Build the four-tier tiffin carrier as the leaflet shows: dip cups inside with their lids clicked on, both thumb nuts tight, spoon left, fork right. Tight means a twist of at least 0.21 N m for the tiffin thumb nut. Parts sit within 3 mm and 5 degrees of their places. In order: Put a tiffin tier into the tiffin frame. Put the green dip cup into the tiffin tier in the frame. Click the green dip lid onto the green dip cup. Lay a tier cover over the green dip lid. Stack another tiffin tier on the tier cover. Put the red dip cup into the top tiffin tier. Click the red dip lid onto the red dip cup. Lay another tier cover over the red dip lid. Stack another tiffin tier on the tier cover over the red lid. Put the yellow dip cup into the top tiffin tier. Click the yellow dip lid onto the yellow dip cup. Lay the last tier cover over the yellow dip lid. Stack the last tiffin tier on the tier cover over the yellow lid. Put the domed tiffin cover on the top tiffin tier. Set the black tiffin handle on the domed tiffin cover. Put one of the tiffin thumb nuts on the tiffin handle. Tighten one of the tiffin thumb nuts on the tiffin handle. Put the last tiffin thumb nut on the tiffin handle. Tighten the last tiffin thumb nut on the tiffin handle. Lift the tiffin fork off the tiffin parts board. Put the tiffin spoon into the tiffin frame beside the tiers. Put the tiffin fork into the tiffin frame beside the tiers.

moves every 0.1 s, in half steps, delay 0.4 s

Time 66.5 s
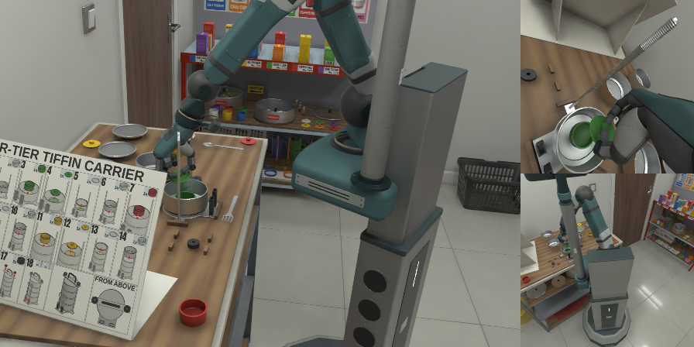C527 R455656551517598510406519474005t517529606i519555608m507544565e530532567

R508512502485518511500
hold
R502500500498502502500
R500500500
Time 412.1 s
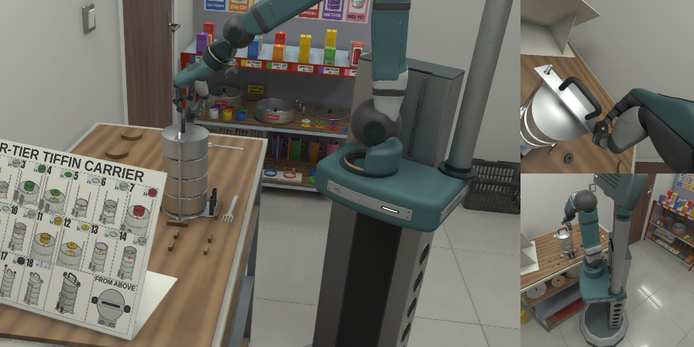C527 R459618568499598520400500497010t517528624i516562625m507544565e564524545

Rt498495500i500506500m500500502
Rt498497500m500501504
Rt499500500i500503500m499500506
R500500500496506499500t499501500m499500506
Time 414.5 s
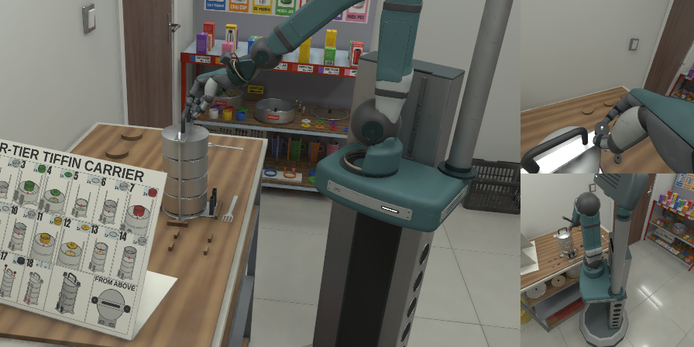C527 R460618568452581467443500582011t515527624i516563625m506544572e571524543

R491496494548430469500
R491498492550426476500m500500497
R496498491551424482500
R498500489550426488500
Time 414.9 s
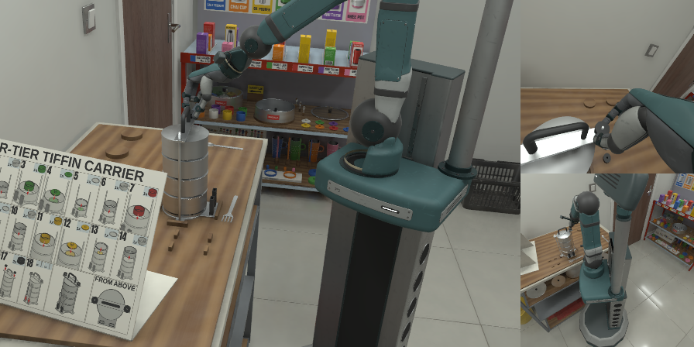C527 R460618568476593474426500567010t516528624i515563625m506544569e568524544

R500500490550430496500t499525491m500500497
R502500490545440501500t498519494i503481494m500500498
R502500492528462504500t499507498i501493498m500501500
R501500496512484503500t500499500i500501500m500500502
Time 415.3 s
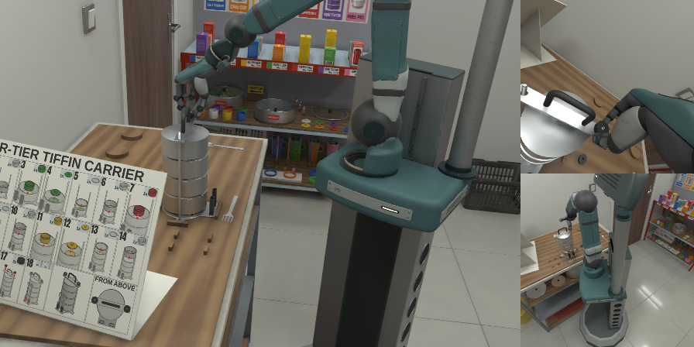C527 R459618568500600503402500521010t518528624i515563625m507544566e564524545

Rt500497500i500503500
Rt500495500i500504500
hold
hold
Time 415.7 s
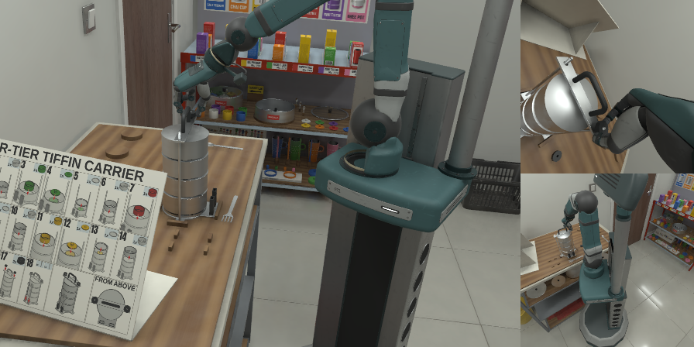C527 R459618567494595532402500480011t518528624i515564625m507544564e566524544

Rt499499500i500502500m500499503
R500500502496506499500t498500500i500502500m500500505
R499500506478530499500
R498500510457558499500m500501504
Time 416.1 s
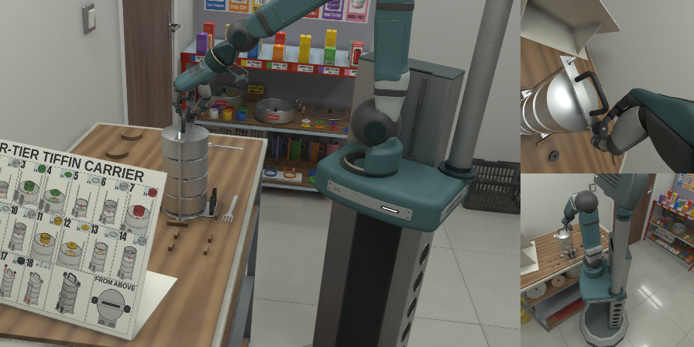C527 R459618567493594532402500480018t518523624i515568625m507544566e566524544

R498498510447572501500t499500500
R500498510450572506500m499500502
R503500507468548505500m499500502
hold
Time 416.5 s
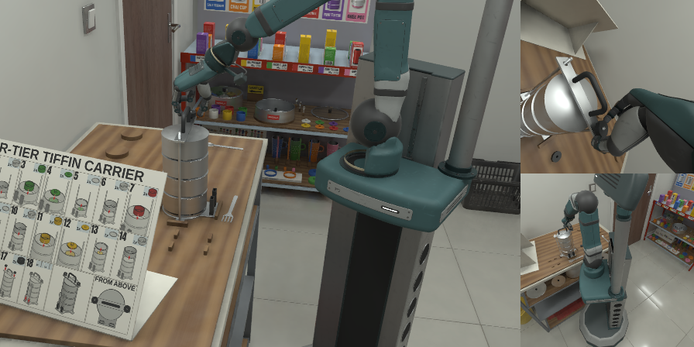C527 R459618568498597522400499493019t516523624i515570625m507544570e564524545

Rm500500502
hold
hold
R502500500504498509500t500499500i500502500
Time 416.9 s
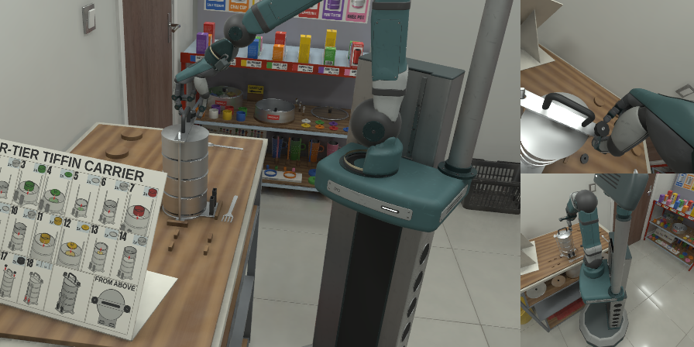C527 R459618568499600494406501533019t516523624i515570625m506544573e564524545

R502502498507496516500
R504504499510494519500
R502506498510494519500
R502506498510494519500
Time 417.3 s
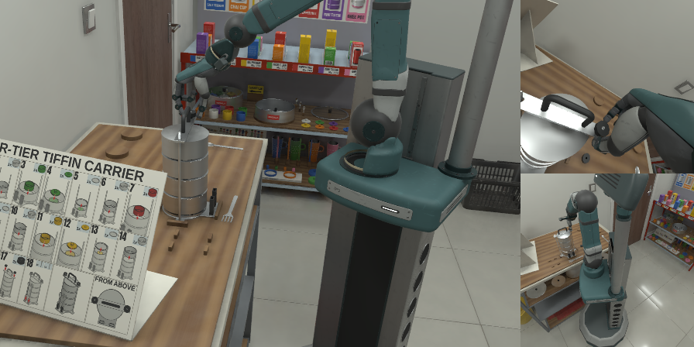C527 R459618568496600495406498533019t516523624i515571625m506544574e564524545

R503504497510494519500
R505504497510494519500
R502506498511496517500
R500504500506498511500
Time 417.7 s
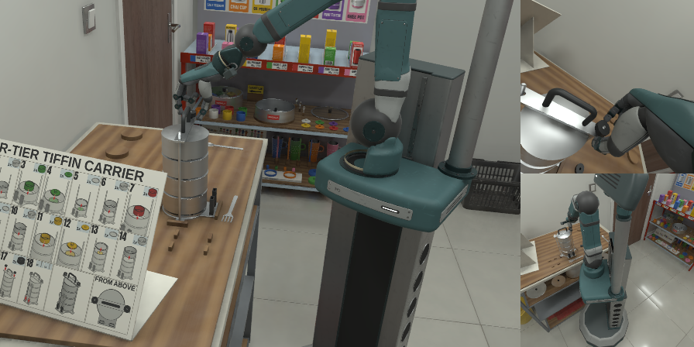C527 R459619568485599501406485529021t515522624i515572625m506544575e567524544

hold
hold
Rt500504500i500495500
hold
